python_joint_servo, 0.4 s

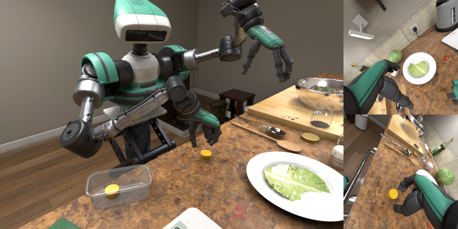R joints 65 35 -41 106 76 -87 -15, 496 -67 976, 1 -3 -100, 36 93 -3, 42, tips 15 18 125, 24 75 125, 7 75 125, -10 41 66, -21 39 59. L joints 116 24 -70 77 69 -97 49, 593 70 1195, 0 0 -100, -100 0 0, 96, tips 15 12 123, 21 -106 124, 4 -106 125, -13 -107 122, -28 -104 102. Torso joints 219. Camera 869 -532 1338, -68 60 -41, 67 75 -1
right.servo_j([1.129, 0.612, -0.719, 1.846, 1.326, -1.518, -0.262])
right.gripper.move(0.042)
right.move_thumb(0.015, 0.018, 0.125)
right.move_index(0.024, 0.075, 0.125)
right.move_middle(0.007, 0.075, 0.125)
right.move_ring(-0.010, 0.041, 0.066)
right.move_little(-0.021, 0.039, 0.059)
left.servo_j([2.017, 0.415, -1.215, 1.351, 1.208, -1.695, 0.856])
left.gripper.move(0.096)
left.move_thumb(0.015, 0.012, 0.123)
left.move_index(0.021, -0.106, 0.124)
left.move_middle(0.004, -0.106, 0.125)
left.move_ring(-0.013, -0.107, 0.122)
left.move_little(-0.028, -0.104, 0.102)
torso.move(0.219)

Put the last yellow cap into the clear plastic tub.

right.servo_j([1.093, 0.576, -0.744, 1.803, 1.324, -1.466, -0.343])
right.move_ring(-0.010, 0.041, 0.065)
